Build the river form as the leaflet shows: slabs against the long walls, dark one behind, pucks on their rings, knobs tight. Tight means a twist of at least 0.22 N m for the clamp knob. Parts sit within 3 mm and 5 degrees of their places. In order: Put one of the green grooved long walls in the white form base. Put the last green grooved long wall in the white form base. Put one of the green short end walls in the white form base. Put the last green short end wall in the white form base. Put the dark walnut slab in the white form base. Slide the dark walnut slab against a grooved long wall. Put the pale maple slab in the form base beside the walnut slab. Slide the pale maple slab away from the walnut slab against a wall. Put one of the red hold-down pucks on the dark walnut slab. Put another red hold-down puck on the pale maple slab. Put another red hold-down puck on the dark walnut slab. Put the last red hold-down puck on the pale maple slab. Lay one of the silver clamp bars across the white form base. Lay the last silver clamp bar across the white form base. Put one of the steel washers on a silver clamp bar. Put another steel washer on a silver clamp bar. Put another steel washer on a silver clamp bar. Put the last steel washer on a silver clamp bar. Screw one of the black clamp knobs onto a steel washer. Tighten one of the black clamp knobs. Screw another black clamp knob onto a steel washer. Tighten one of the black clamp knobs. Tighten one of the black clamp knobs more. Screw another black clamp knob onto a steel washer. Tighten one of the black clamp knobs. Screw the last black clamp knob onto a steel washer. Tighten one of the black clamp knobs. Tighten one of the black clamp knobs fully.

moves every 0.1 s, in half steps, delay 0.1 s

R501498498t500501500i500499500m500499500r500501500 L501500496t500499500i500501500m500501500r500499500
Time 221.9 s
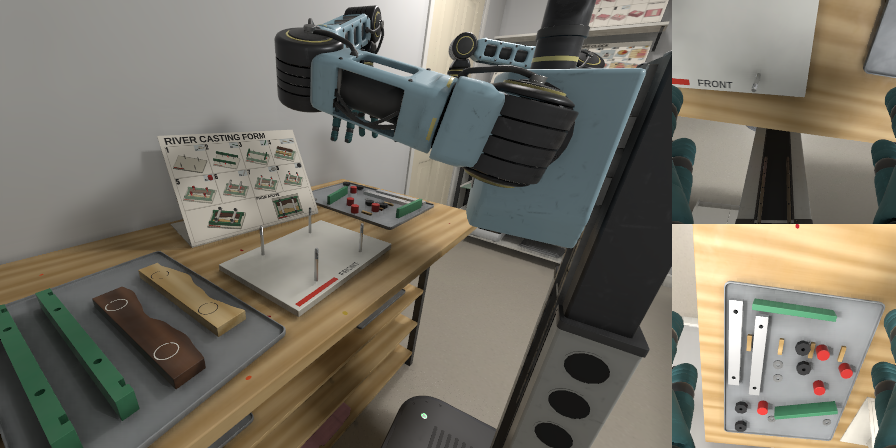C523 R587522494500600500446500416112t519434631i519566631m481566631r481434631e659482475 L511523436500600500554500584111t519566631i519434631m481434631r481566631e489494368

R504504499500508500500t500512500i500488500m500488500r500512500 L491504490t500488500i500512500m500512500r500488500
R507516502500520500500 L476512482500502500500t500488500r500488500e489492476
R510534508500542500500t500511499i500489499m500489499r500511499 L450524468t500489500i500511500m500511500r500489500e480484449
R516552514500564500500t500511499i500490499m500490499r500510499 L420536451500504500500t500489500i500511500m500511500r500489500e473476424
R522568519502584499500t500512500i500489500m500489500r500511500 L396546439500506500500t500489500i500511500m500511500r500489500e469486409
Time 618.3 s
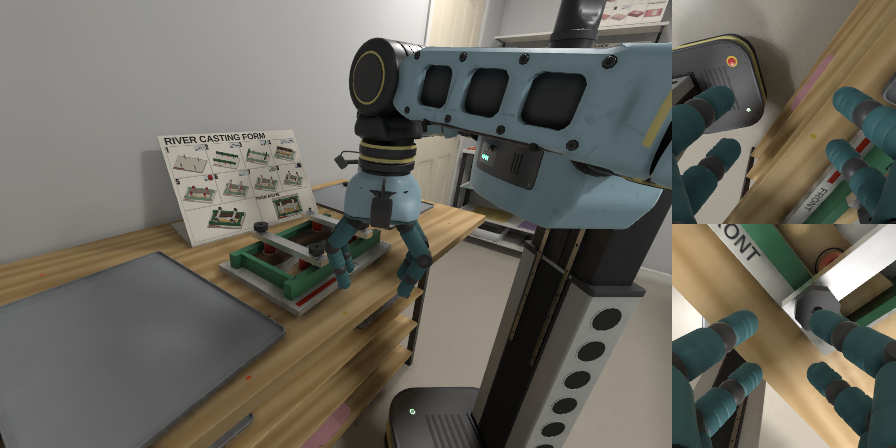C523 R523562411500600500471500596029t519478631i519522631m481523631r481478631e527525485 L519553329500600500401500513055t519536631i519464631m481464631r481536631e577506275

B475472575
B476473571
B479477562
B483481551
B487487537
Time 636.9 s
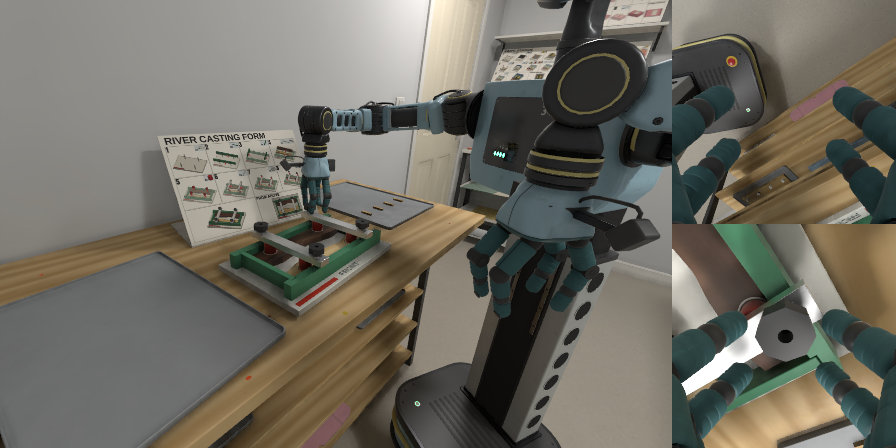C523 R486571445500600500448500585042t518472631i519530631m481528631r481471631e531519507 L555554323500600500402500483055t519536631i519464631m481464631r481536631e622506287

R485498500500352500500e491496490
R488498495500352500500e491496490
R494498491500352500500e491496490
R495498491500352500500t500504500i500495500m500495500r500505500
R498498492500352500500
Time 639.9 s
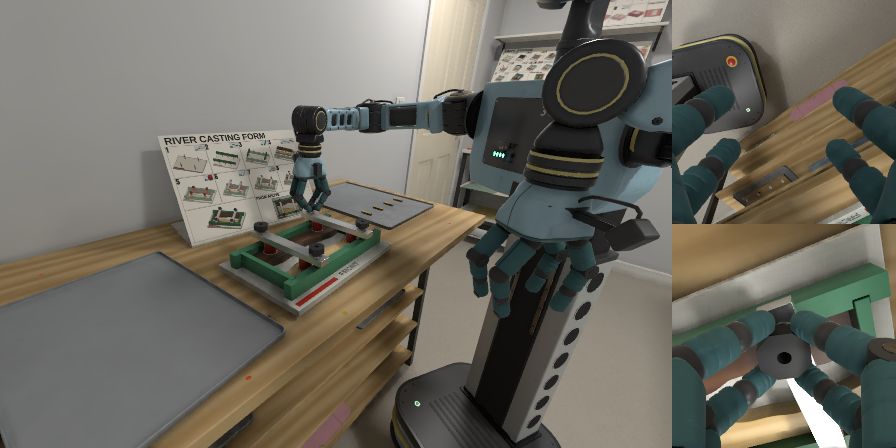C523 R483571444500600500592500538008t519487630i519511630m481514630r481488630e529517506 L555554323500600500402500483055t519536631i519464631m481464631r481536631e622506287

R502498499500644500500t500508496i500489495m500488494r500511495
R502498499500646500500t500509496i500488495m500486494r500512495e497498497
R502498499500646500500t500509496i500487494m500485493r500514494
R502496499500646500500t499510496i500485493m500483492r500515493
R502496499500648500500i500484492r500516492
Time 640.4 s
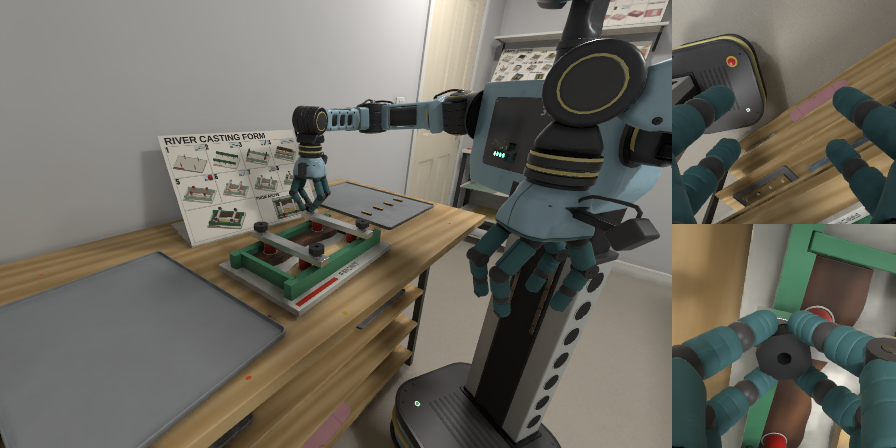C523 R483572444500600500583500444003t519491629i519509629m481513630r481489629e529517505 L555554323500600500402500483055t519536631i519464631m481464631r481536631e622506287

R500496500500648500500i500486493r500515493
R500496500500648500500t499507497i500487494m500485493r500514494
R501496502500646500500e497498497
R501496502500646500500t499506497i500488494m500486494r500512494
R501496502500646500500
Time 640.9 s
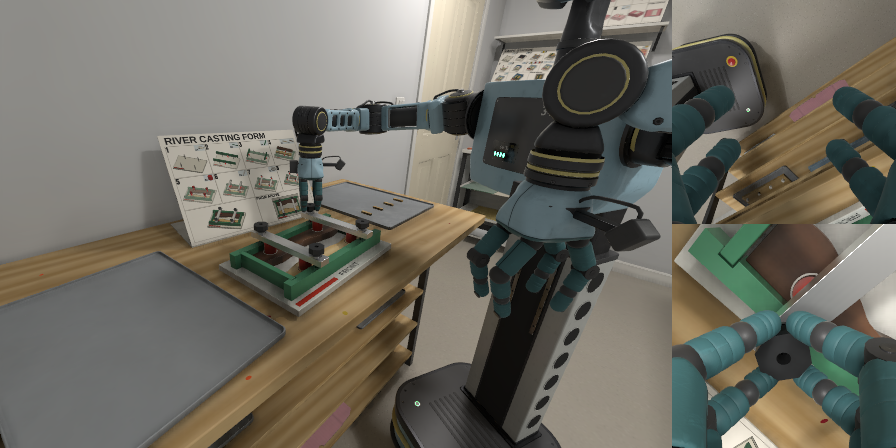C523 R483572444500600500497500400002t519491629i519509629m481513630r481489629e529518505 L555554323500600500402500483055t519536631i519464631m481464631r481536631e622506287

R501496502500646500500i500489495m500487495r500511495
R501498502500646500500t499506498
R501498502500646500500
R501498502500646500500
R501498502500648500500e500500500
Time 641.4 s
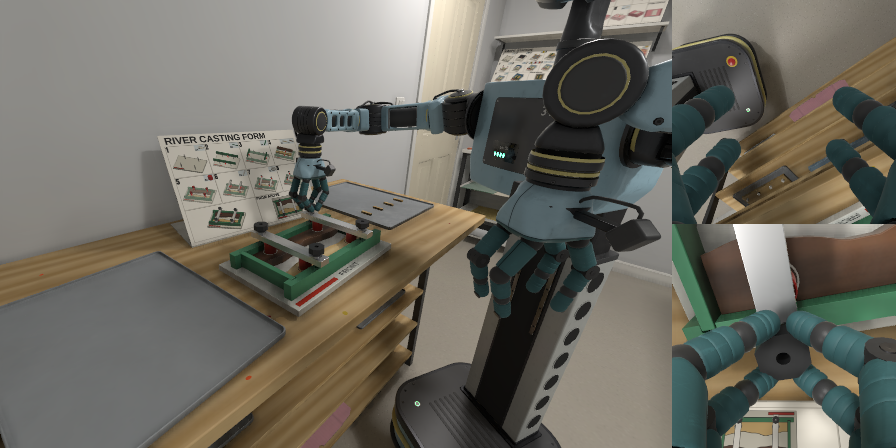C523 R483572444500600500415501448003t519490629i519509629m481513630r481489629e529519505 L555554323500600500402500483055t519536631i519464631m481464631r481536631e622506287

R502498501501648502500t499505498i500490496m500488495
R502498501501646502500i500491496r500510496
R502498501501646502500m500489495
R502498501500646500500t499504498i500492496r500509496
R502498501500646500500m500490496e500500500
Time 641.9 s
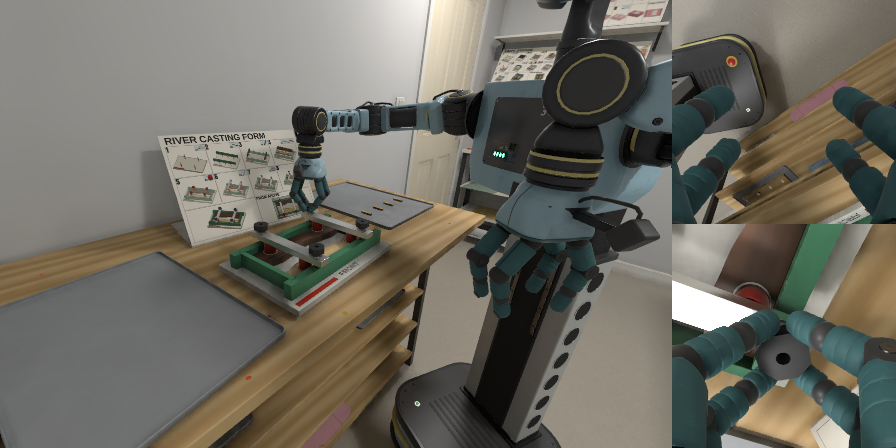C523 R483572444500600501410500544003t519490629i519509629m481513630r481488630e529519505 L555554323500600500402500483055t519536631i519464631m481464631r481536631e622506287

R502498501500646500500
R502498501500640500500
R504498501500602500500t499500500i500497499m500494498r500505498
R504498501500560500500t499493501i500506501m500503500r500496500
Rt499489502i500512502m500508501r500490501
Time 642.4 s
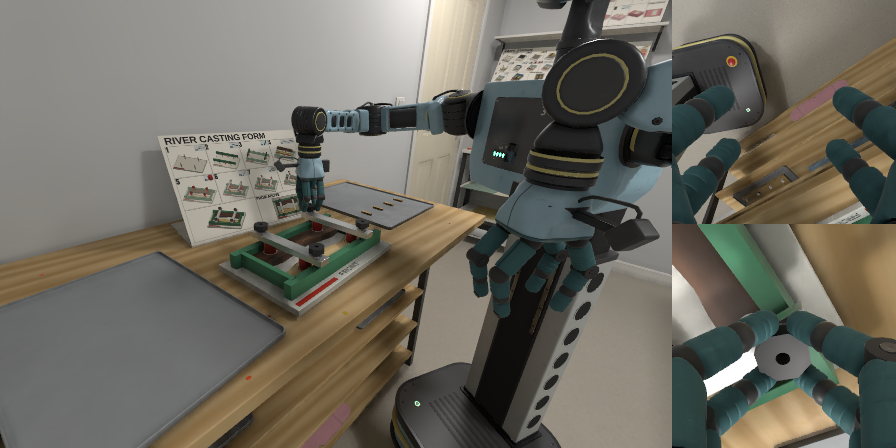C523 R483572444500600500471500596006t519488630i519510629m481514630r481487630e529519505 L555554323500600500402500483055t519536631i519464631m481464631r481536631e622506287

Rt500489502i500513502m500509501r500489502
Rt500491501i500511501r500491501
Rt500497500i500505500r500496500
R500498500i500501500m500501500r500499500
Rt500501500
hold
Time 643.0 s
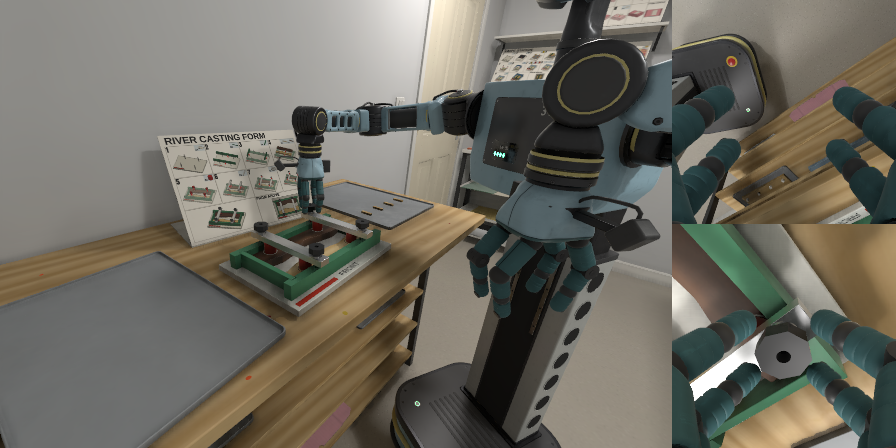C523 R483572444501600500474500597029t519477631i519523631m481523631r481477631e529519505 L555554323500600500402500483055t519536631i519464631m481464631r481536631e622506287

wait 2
R502498501501454502500
R502498501501408502500
R502498501500370500500
R502498499500354500500e498494499
R502498499500350500500
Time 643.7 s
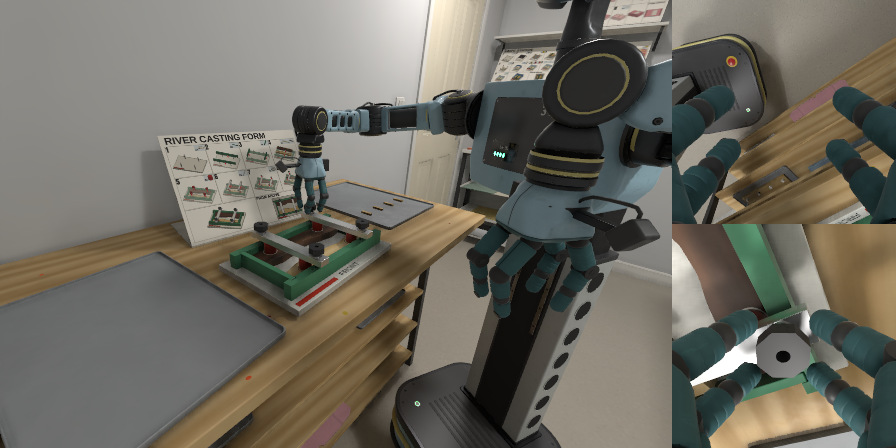C523 R483571444500600501434500575029t519477631i519522631m481522631r481477631e529519505 L555554323500600500402500483055t519536631i519464631m481464631r481536631e622506287

R502498499500348500500
R502500501500350500500
R502500501500350500500
R502500501500350500500
R502498499500348500500e497496497
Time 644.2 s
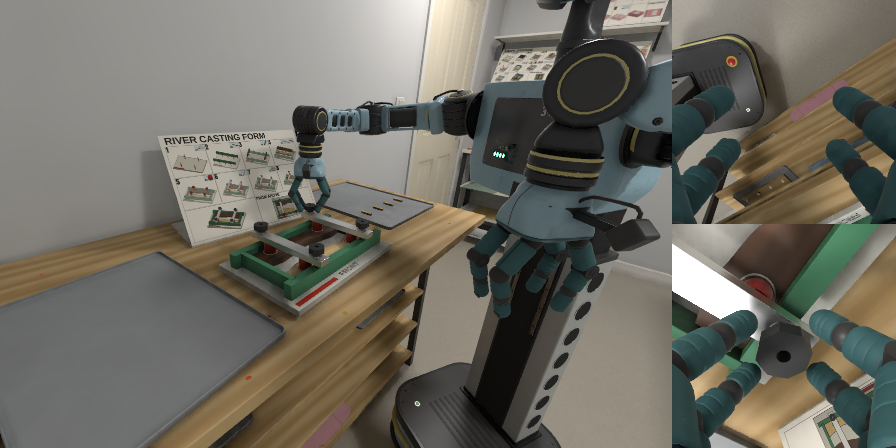C523 R483571444500600500402500482029t519477631i519522631m481522631r481477631e529519505 L555554323500600500402500483055t519536631i519464631m481464631r481536631e622506287

R502498499500348500500
R502498499500348500500
R502500501500350500500
R502498501500350500500
R502498501500350500500e497496497
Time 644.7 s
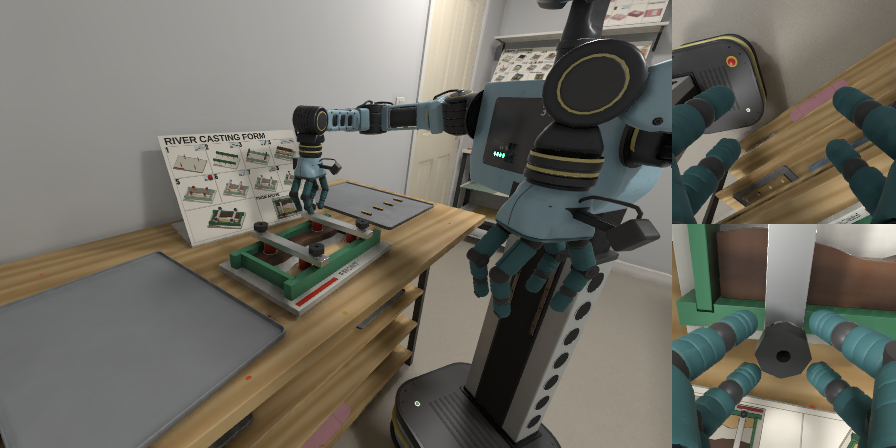C523 R483571444500600500466500406029t519477631i519522631m481522631r481477631e530518506 L555554323500600500402500483055t519536631i519464631m481464631r481536631e622506287

R502498499502348499500
R502500499502348499500
R502500499500348500500
R502498501500348500500
R502498501500350500500e498492499
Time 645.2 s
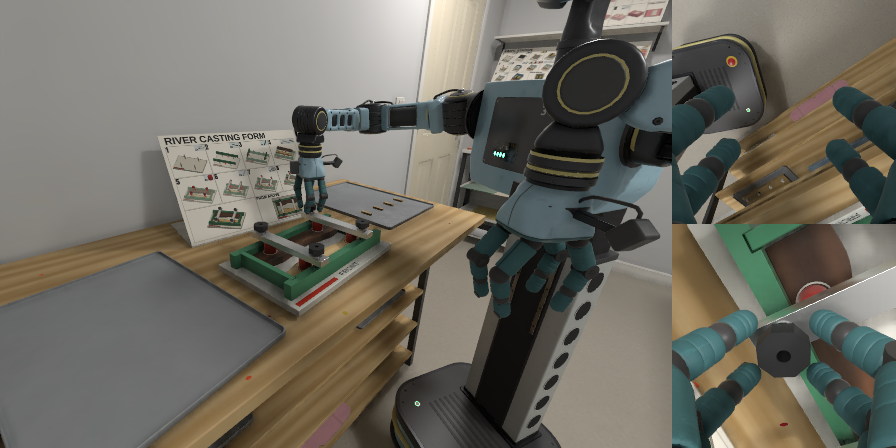C523 R483571444500600500563500423029t519477631i519522631m481522631r481477631e529518505 L555554323500600500402500483055t519536631i519464631m481464631r481536631e622506287

R502498501501350502500
R502498499501350502500t500505500i500495500m500495500r500506500
R502498499500348500500r500510500
R502498499500356500500t500505500i500495500m500495500r500505500
R502500501500394500500t500505500i500495500m500495500r500505500
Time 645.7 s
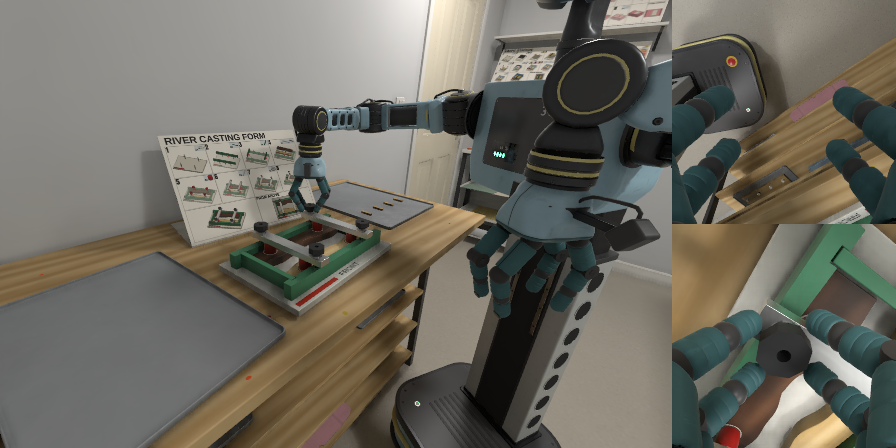C523 R483571444500600500599500515021t519482631i519519631m481519631r481483631e529517505 L555554323500600500402500483055t519536631i519464631m481464631r481536631e622506287

R502500501t500505500i500495500m500495500r500503500
Rt500503499i500495499m500496499r500505499
R502498501500500500500t500510496i500485494m500486494r500516494
R502498501500542500500t500507497i500490496m500490496r500511496
R502498501500588500500i500492497m500492497
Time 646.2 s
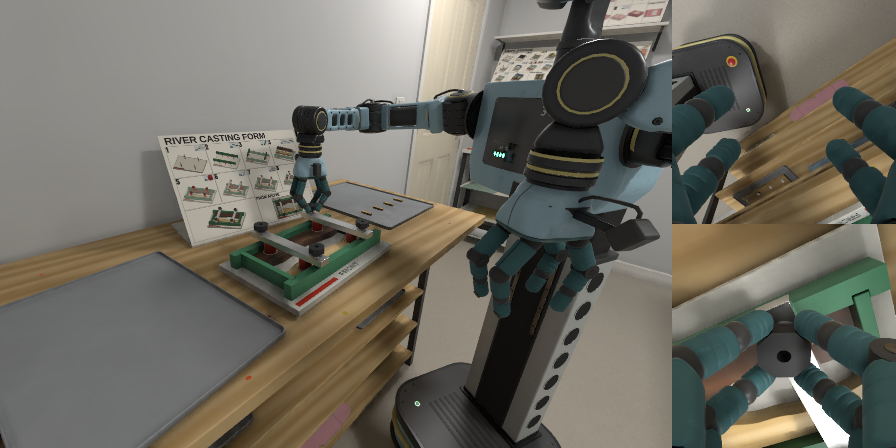C523 R483572444500600500588500547008t519488630i519512630m481512630r481488631e529517505 L555554323500600500402500483055t519536631i519464631m481464631r481536631e622506287

R502498501500624500500e500500500
R502498501500642500500
R502498499500646500500i500492497m500491497r500510496
R502498499500648500500t500506497i500490496m500490496r500511495
R502498499500648500500
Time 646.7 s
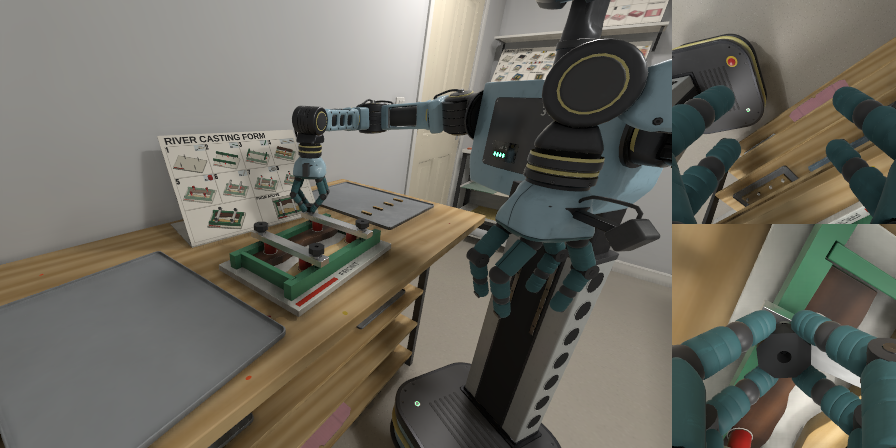C523 R483572444500600500594500466008t519488630i519512630m481512630r481489630e529518505 L555554323500600500402500483055t519536631i519464631m481464631r481536631e622506287

R502498501500648500500t500506498i500491496e497496497
R502498501500648500500t500507498i500489495m500489495r500512495
R502498501500648500500t500508497i500487494m500487494r500513494
R502498499500648500500i500488495m500487495
R502498499500648500500t500506498i500489496m500489496r500512495
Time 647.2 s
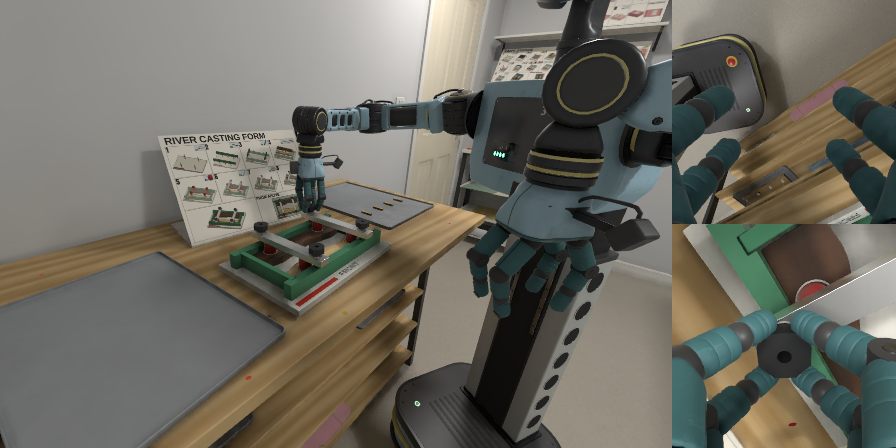C523 R483572444500600500521500402007t519489630i519512630m481512630r481489630e529518505 L555554323500600500402500483055t519536631i519464631m481464631r481536631e622506287

R502498499500648500500i500490496r500511495
R502498499500648500500m500490496
R502498499500648500500t499505498i500491496m500491496r500510496
R502498499500648500500i500492497m500492497r500509496e501496502
R502498501498648501500t499504498i500493497
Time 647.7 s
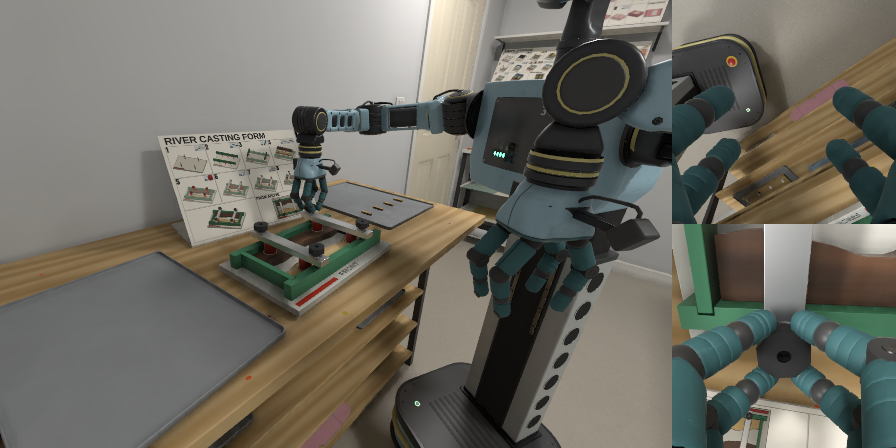C523 R483572444500600501436500423007t519488630i519512630m481512630r481489630e529519505 L555554323500600500402500483055t519536631i519464631m481464631r481536631e622506287

R502498501498648501500m500493497
R502498501500648500500
R502498499500648500500t500506498i500491496m500490496r500510496
R502498499500648500500t500507497i500489495m500488495r500512495
R502498499500648500500t500508497r500513494
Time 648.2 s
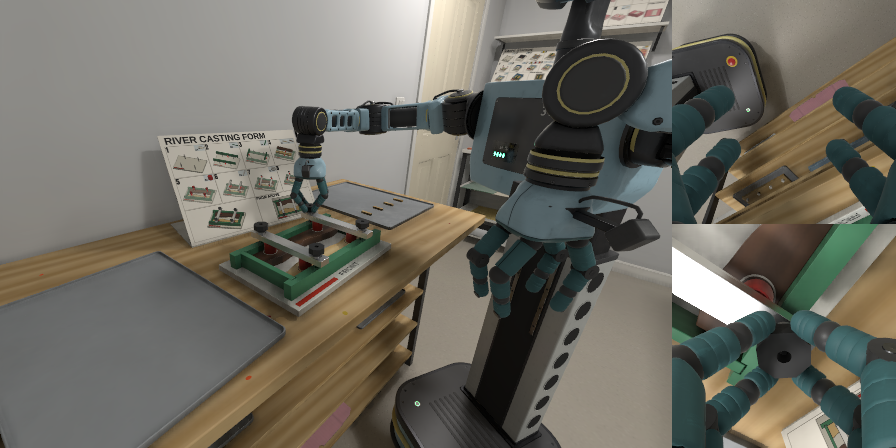C523 R483572444500600500403500524008t519488630i519512630m481512630r481489630e529519505 L555554323500600500402500483055t519536631i519464631m481464631r481536631e622506287

R502498499500648500500
R502498499500648500500m500488495e500500500
R502498501501650502500
R502498501501642502500t500505498i500492497m500491496r500509496
R502498501500604500500t500502500i500497499m500497499r500503499
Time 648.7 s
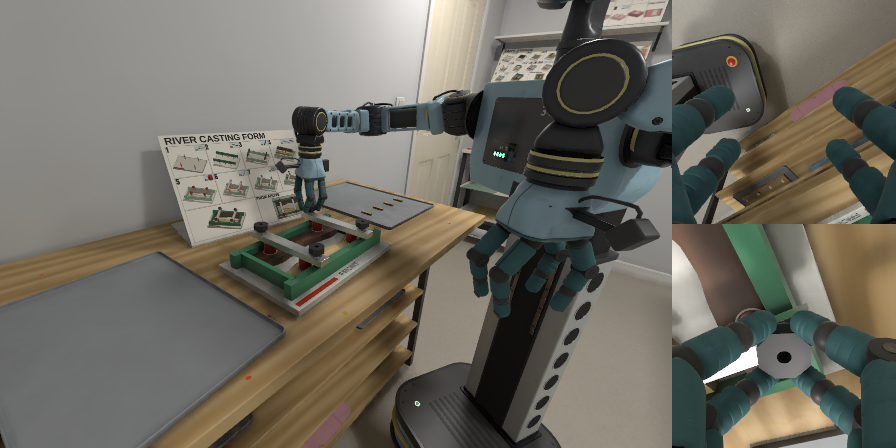C523 R483572444500600500469500595007t519488630i519512630m481512630r481489630e530519505 L555554323500600500402500483055t519536631i519464631m481464631r481536631e622506287

R502498501500560500500t500499500i500501500m500501500r500499500
Rt500497500i500503500m500503500r500497500
Rt500495500i500505500m500505500r500495500
R502498499t500491500i500509500m500509500r500490500
Ri500509500r500490500
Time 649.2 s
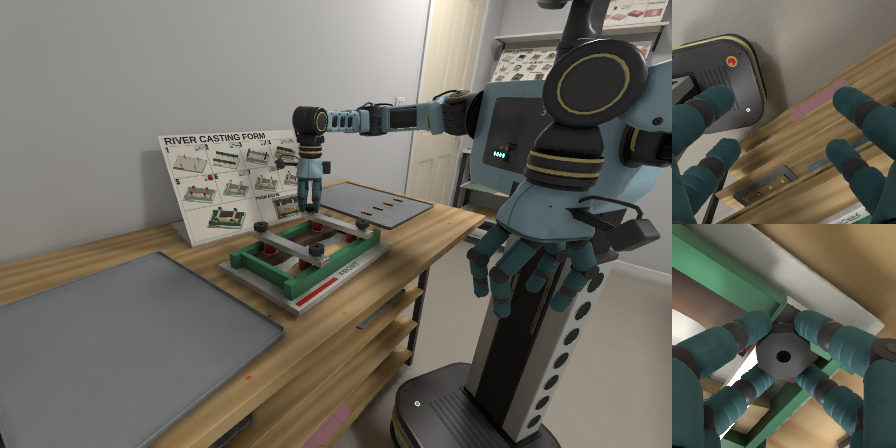C523 R483572444500600500504500600016t519483630i519516630m481516630r481485630e530520505 L555554323500600500402500483055t519536631i519464631m481464631r481536631e622506287

Ri500505501m500505501r500494501
Rt500499501
hold
hold
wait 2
R502498501500456500500
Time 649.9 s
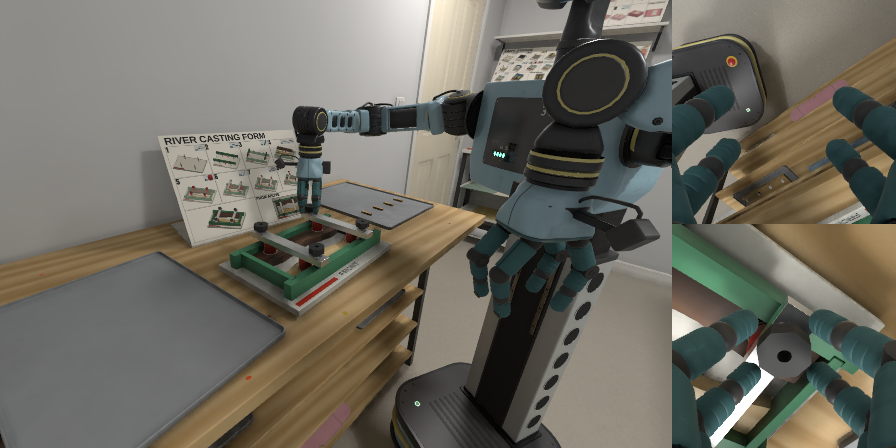C523 R483572444500600500504500600028t519478631i519522631m481523631r481477631e529520505 L555554323500600500402500483055t519536631i519464631m481464631r481536631e622506287

R502498501500412500500
R502498501500374500500
R502500501500360500500e498492499
R502500501500356500500
R502498501500356500500
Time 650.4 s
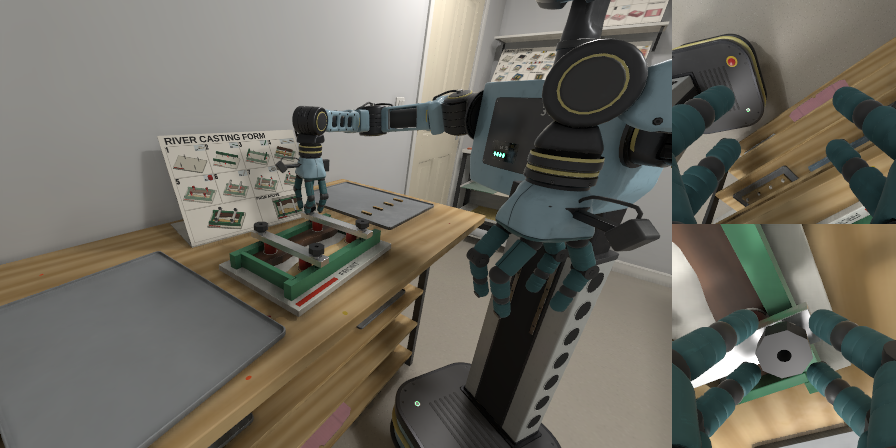C523 R483572444500600500435500576028t519478631i519522631m481523631r481477631e529519505 L555554323500600500402500483055t519536631i519464631m481464631r481536631e622506287

R502498499500356500500
R502498499500356500500
R500498500500356500500
R501498502500356500500
R502498501500356500500
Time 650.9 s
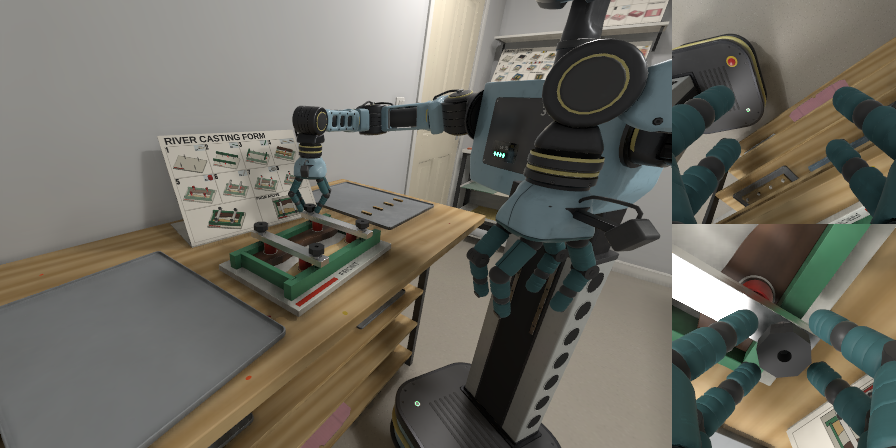C523 R483572444500600500401500488028t519478631i519522631m481523631r481477631e529519505 L555554323500600500402500483055t519536631i519464631m481464631r481536631e622506287

R502500501500354500500e498492499
R502500499500354500500
R502498499500354500500
R502498499500356500500
R502498501500356500500
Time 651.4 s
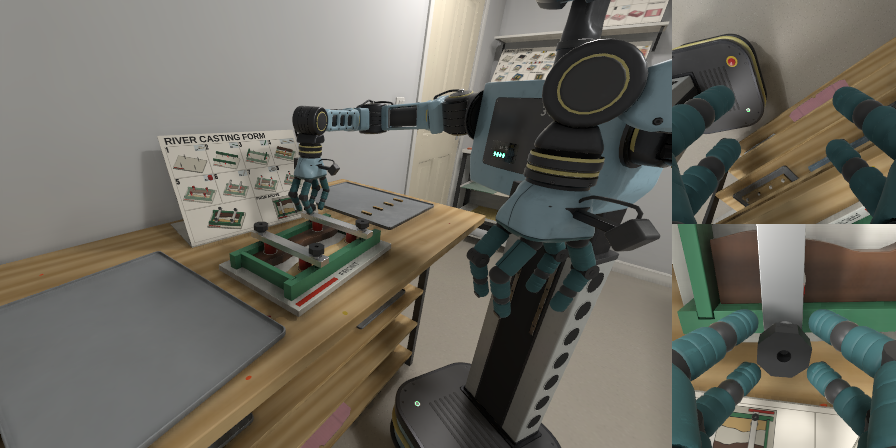C523 R483572444500600500456500410028t519478631i519522631m481523631r481477631e529518505 L555554323500600500402500483055t519536631i519464631m481464631r481536631e622506287

R502500501500356500500
R502500501500356500500
R502500499500354500500
R502498499500354500500e497496497
R502498499501354502500
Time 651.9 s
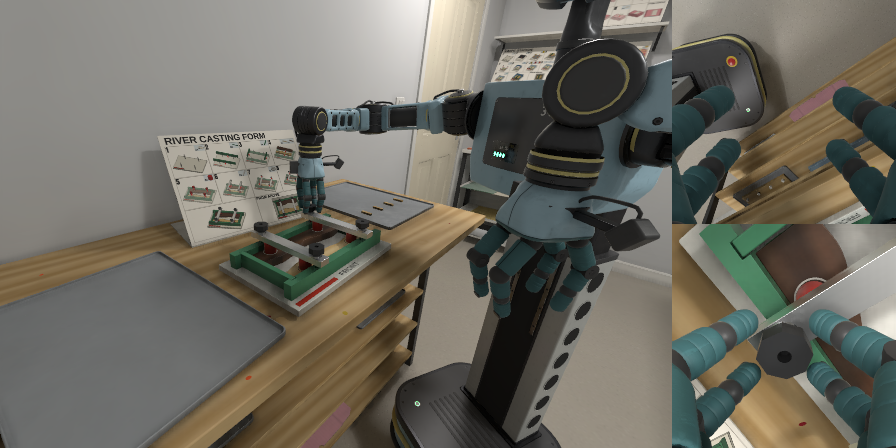C523 R483572444500600500551500414028t519478631i519522631m481523631r481477631e529518505 L555554323500600500402500483055t519536631i519464631m481464631r481536631e622506287

R502498501501356502500
R502500501501356502500
R502498501500356500500
R502498499500356500500
R502498499500356500500t500506500i500495500m500495500r500506500e498492499
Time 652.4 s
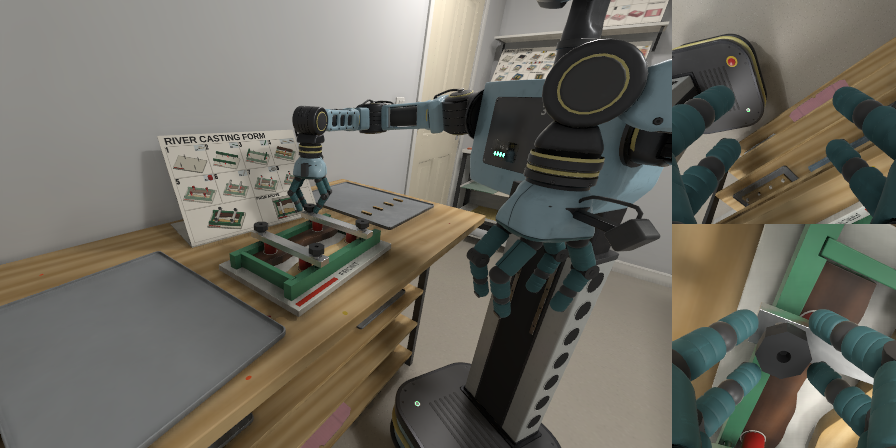C523 R483572444500600500600500495028t519478631i519522631m481523631r481477631e529518505 L555554323500600500402500483055t519536631i519464631m481464631r481536631e622506287

R502500499501356502500
R502498501501362502500t500506500i500495500m500495500r500506500
R502498501500398500500t500505500i500495500m500495500r500506500
Ri500495500m500495500
R502500501500476500500t500506498i500491497m500491497r500509497
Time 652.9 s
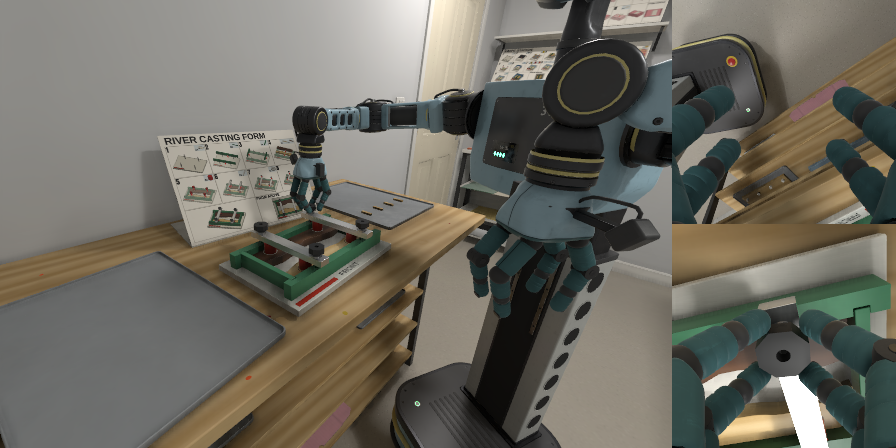C523 R483571444500600500572500569013t519486632i519515631m481516631r481485632e529517505 L555554323500600500402500483055t519536631i519464631m481464631r481536631e622506287

R502500501500500500500t500501500i500498500m500498500r500502500
R502500501500544500500m500499500r500501500
R502498499500590500500
R502500499500624500500
R502500501500640500500t499501499
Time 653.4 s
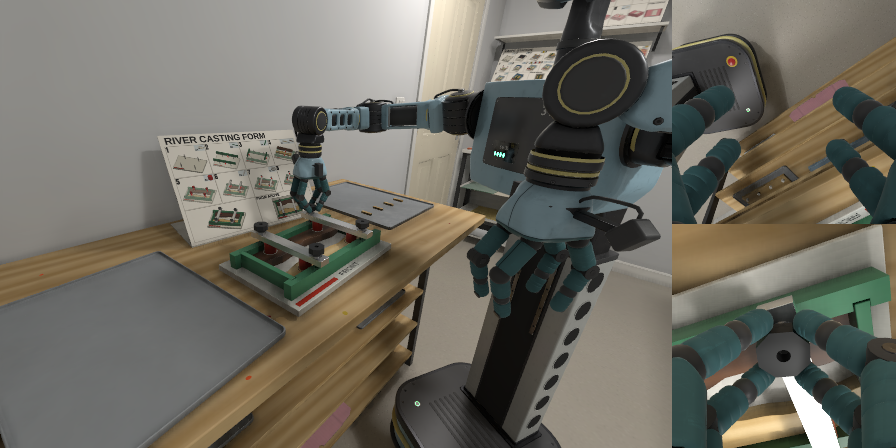C523 R483572444500600500591500542011t519486632i519513631m481514631r481487631e529517505 L555554323500600500402500483055t519536631i519464631m481464631r481536631e622506287

R502500501500646500500m500498500
R502500501500648500500e497498497
R502500499500650500500r500501499
R502500499500650500500t500502499m500497499
R502500501500650500500
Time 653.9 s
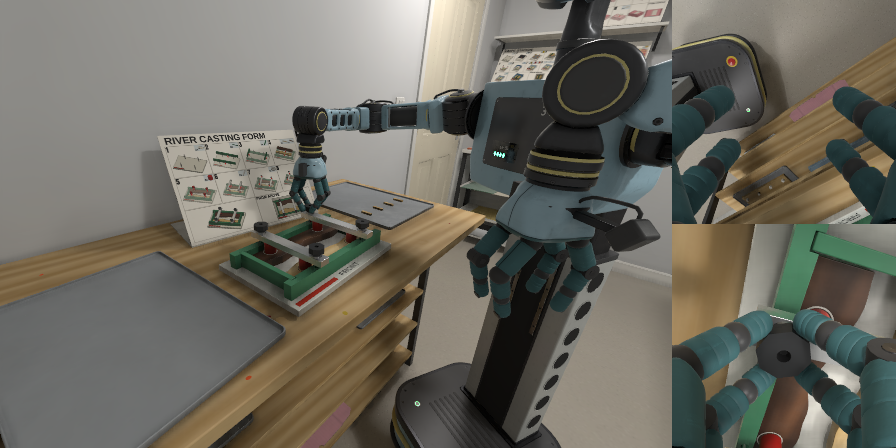C523 R483572444500600500584500446011t518486631i519513631m481514632r481487631e529517506 L555554323500600500402500483055t519536631i519464631m481464631r481536631e622506287

R502498501500648500500
R502498501500648500500
R502498501500648500500t500502500m500497499e496502495
R502500501500648500500
R502500499500648500500
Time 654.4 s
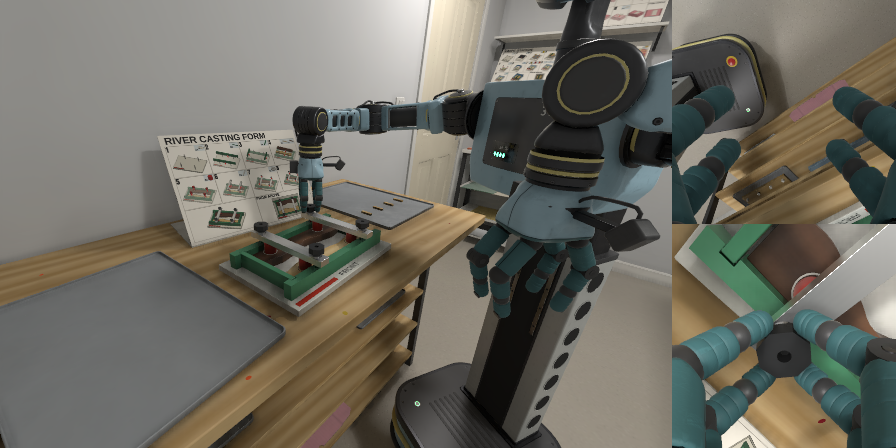C523 R483572444500600500499500400011t518486631i519513631m481514631r481487631e529518505 L555554323500600500402500483055t519536631i519464631m481464631r481536631e622506287

R502500499498648501500t500503499m500496499
R502500499498650501500e497498497
R502498501498650501500i500499499
R502498501500650500500r500501500
R502498501500648500500m500496499
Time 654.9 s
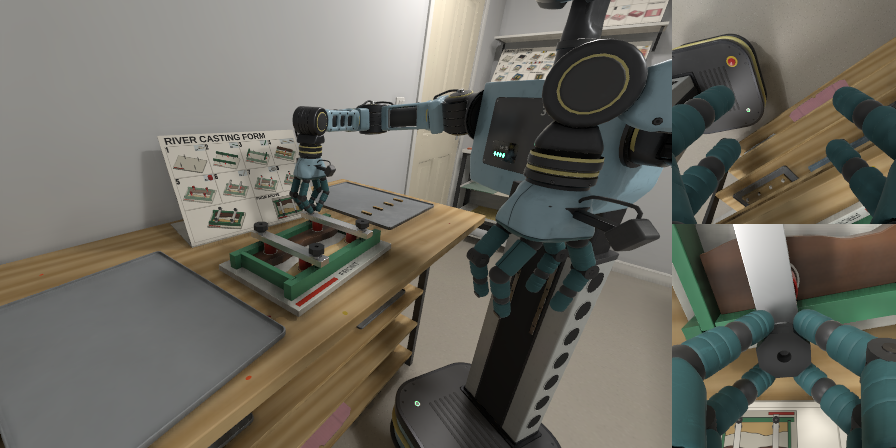C523 R483572444500600500414500449010t518487631i519513631m481514631r481487631e529518505 L555554323500600500402500483055t519536631i519464631m481464631r481536631e622506287

R502500501500648500500
R502500501500648500500
R502500501500648500500
R502498501500648500500e500500500
R502500501500650500500m500496498
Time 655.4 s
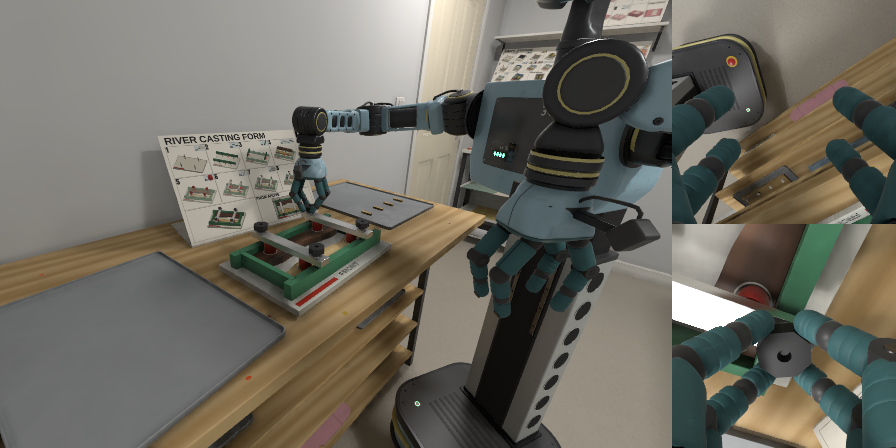C523 R483572444500600500411500545010t519487631i519513631m481513631r481487631e529519505 L555554323500600500402500483055t519536631i519464631m481464631r481536631e622506287

R502498501500650500500r500501500
R502500501500642500500t500496499i500505500m500502498r500494500
R502498501501604502500t500491499i500510500m500507499r500489500
Rt500490500i500511500m500508499r500489500
R502498499i500506500m500507500r500494500
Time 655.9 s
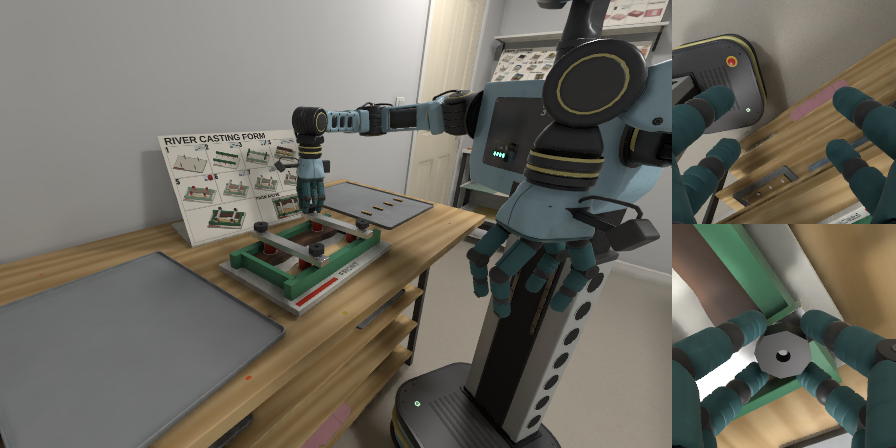C523 R483572444500600500474500597026t519479630i519521631m481519630r481478631e530520505 L555554323500600500402500483055t519536631i519464631m481464631r481536631e622506287

Rt500498501i500502500m500504501r500499500
hold
Rt500501500i500499500
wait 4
R502498499
hold
hold
R502498499500458500500
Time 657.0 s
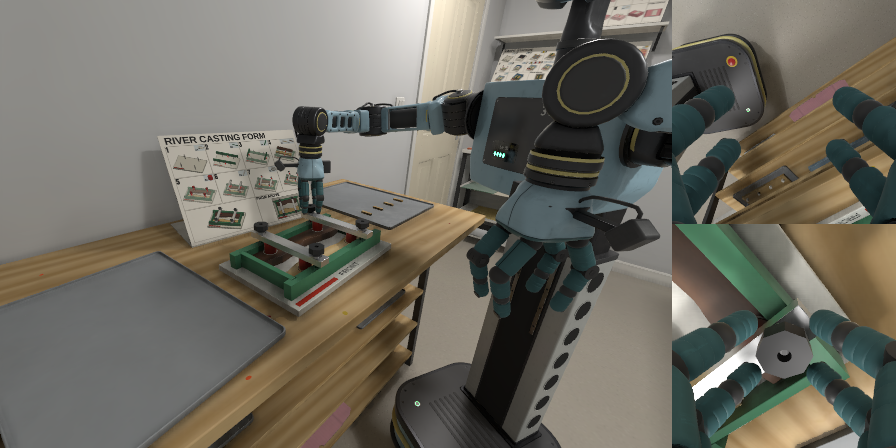C523 R483572444500600501477499597029t519477631i519522631m481523631r481477631e529520505 L555554323500600500402500483055t519536631i519464631m481464631r481536631e622506287

R502498499500414500500
R502498499500378500500e498494499
R502500501500364500500
R502498501500358500500
R502500501500358500500
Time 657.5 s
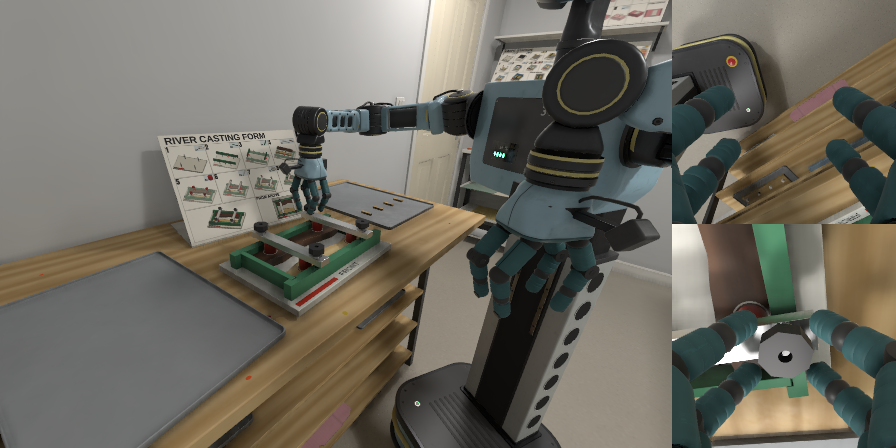C523 R483572444500600501418499557029t519477631i519522631m481523631r481477631e529519505 L555554323500600500402500483055t519536631i519464631m481464631r481536631e622506287

R500498500500356500500
R500498500500358500500
R502498499500358500500e498492499
R502498501500358500500
R502498501500356500500
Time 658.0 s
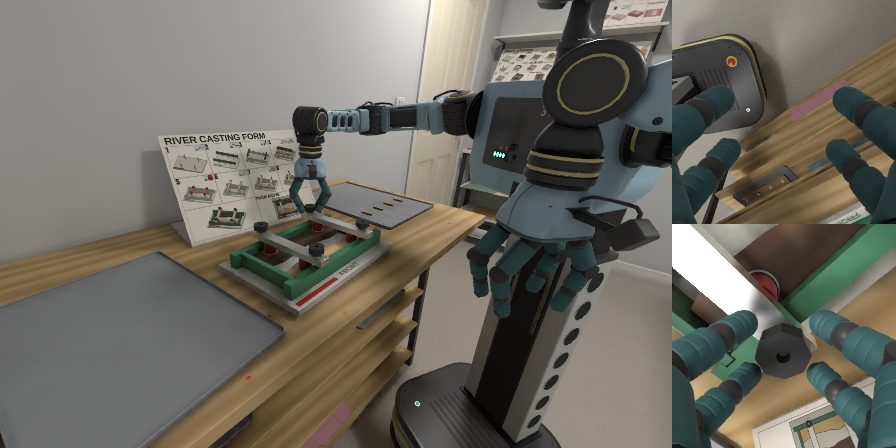C523 R483572444499600500407499464029t519477631i519522631m481523631r481477631e529518505 L555554323500600500402500483055t519536631i519464631m481464631r481536631e622506287

R502500501500356500500
R502500499500356500500
R502500499500358500500
R502498499500358500500
R502498501500358500500t500505500i500496500m500495500r500505500
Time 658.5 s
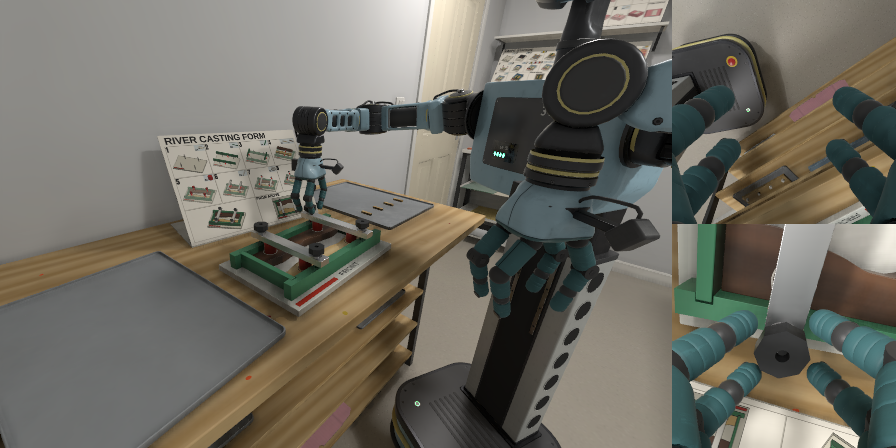C523 R483572444500600500478500402029t519477631i519522631m481523631r481477631e529518505 L555554323500600500402500483055t519536631i519464631m481464631r481536631e622506287

R502498501500358500500e497496497
R502500501500364500500t500505500i500496500m500495500r500505500
R502500499501400502500t500505500i500496500m500495500r500505500
Rt500505500i500496500m500495500r500505500
Ri500496500
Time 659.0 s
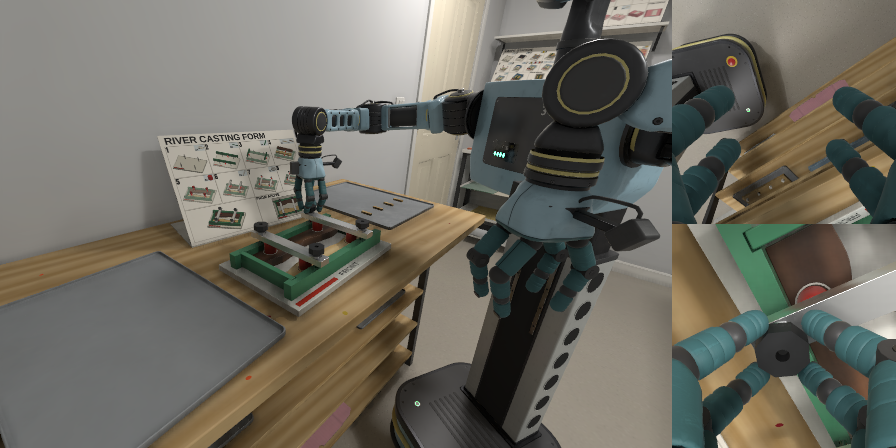C523 R483572444500600500555500416015t519485631i519517631m481515631r481485631e529518505 L555554323500600500402500483055t519536631i519464631m481464631r481536631e622506287

R502498501500500500500t500502499i500497499m500497499r500503499
R502498499500542500500t500506497i500492497m500491496r500509496
R502498499500588500500t500505498m500493497r500508497
R502498499500624500500t500505498m500492497r500508497
R502498499500642500500t500507497i500491496m500490496r500509496e497498497
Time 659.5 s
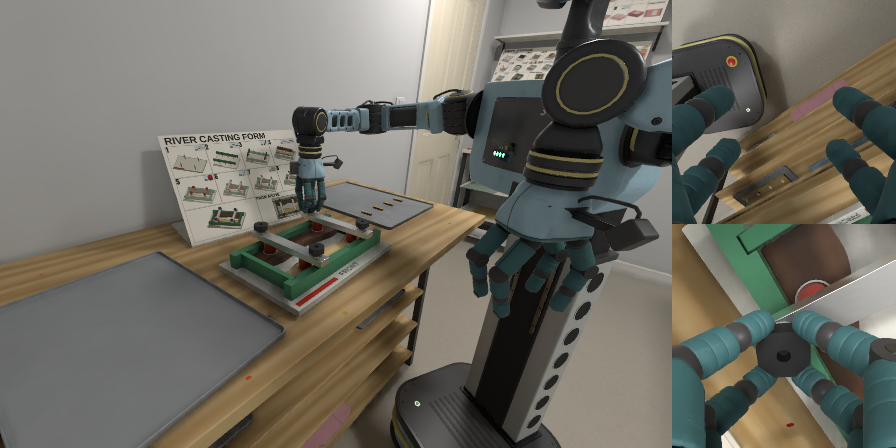C523 R483572444500600500525500403010t519487630i519513630m481512630r481488630e529518505 L555554323500600500402500483055t519536631i519464631m481464631r481536631e622506287

R502498499500646500500t500508497i500489496m500488495r500511495
R502496499500648500500t500509496i500488495m500486494r500513494
R502496499499648498500t500511495i500486493m500484492r500516492
R502496499499648498500i500485493m500484492
R504496499500648500500
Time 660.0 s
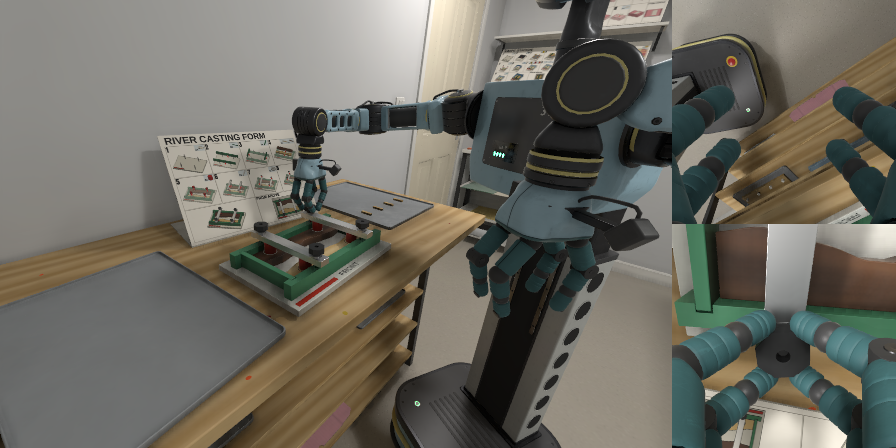C523 R483572444500600500431500427007t519488630i519511629m481511630r481489630e529518505 L555554323500600500402500483055t519536631i519464631m481464631r481536631e622506287

R504496499500648500500t499511495i500485493m500484492r500517492
R504496499500648500500t499512495m500483492e500500500
R504496499500648500500
R504496499500648500500
R502496499500648500500
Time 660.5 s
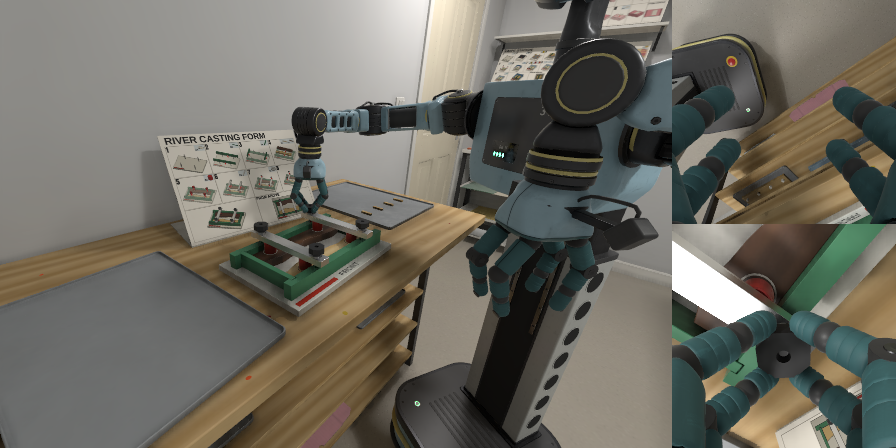C523 R483572444501600500402500519007t519488630i519511629m481511630r481489630e529519505 L555553323500600500402500483055t519536631i519464631m481464631r481536631e622506287

R502496499500648500500
R502496499500648500500e497498497
R501496498500648500500t500510496m500484492r500516493
R501496498500642500500t500508497i500489495m500488494r500512495
R501496498501604502500t500503499i500496498m500496498r500504498
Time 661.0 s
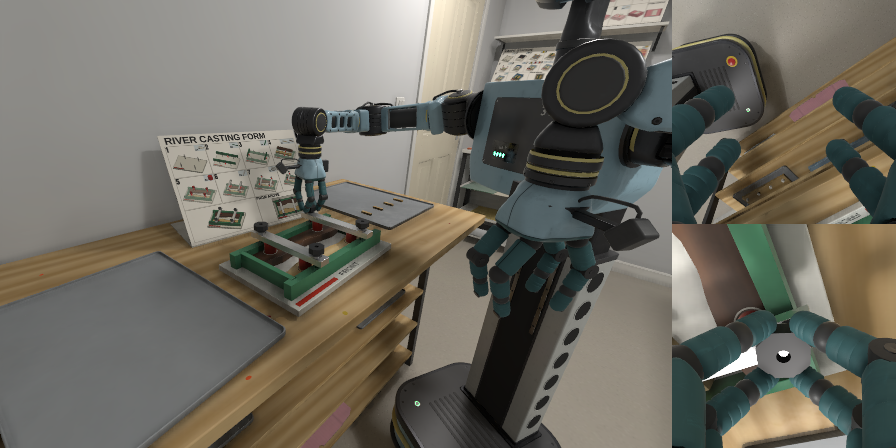C523 R483572444500600500464501593007t519488630i519511629m481511630r481489630e529519505 L555554323500600500402500483055t519536631i519464631m481464631r481536631e622506287

R501496498501560502500t500499500i500501500m500501500r500499500
Rt500497500i500503500m500503500r500497500
R502498499500508500500t500495500i500504500m500504500r500495500
Rt500492500i500508500m500508500r500490500
Rt500493501i500510501m500509500r500491501
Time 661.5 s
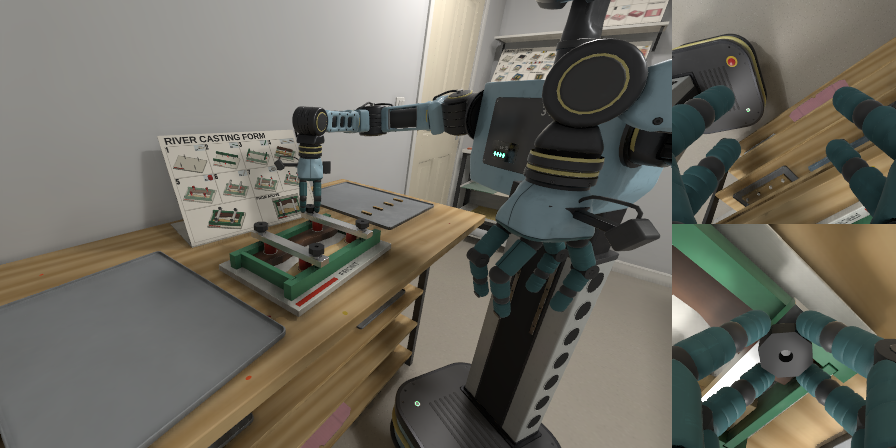C523 R483572444500600500490500599018t519482630i519517630m481517630r481483630e529519505 L555554323500600500402500483055t519536631i519464631m481464631r481536631e622506287

Ri500506501m500506501r500494501
Rm500502501
Ri500500501
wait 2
R502498501500454500500
R502498501500410500500
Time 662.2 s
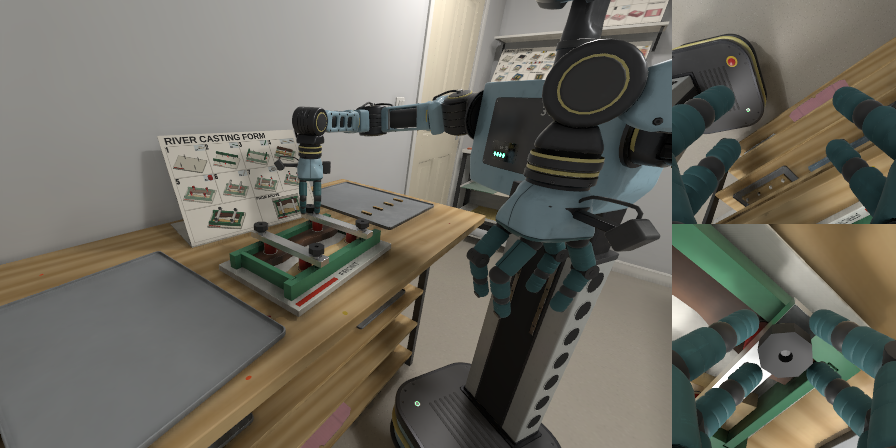C523 R483572444500600500486500599028t519478631i519522631m481523631r481478631e529520505 L555554323500600500402500483055t519536631i519464631m481464631r481536631e622506287

R502498501500374500500
R502498501501360502500e498492499
R502498501501356502500
R502498501500354500500
R502500501500352500500
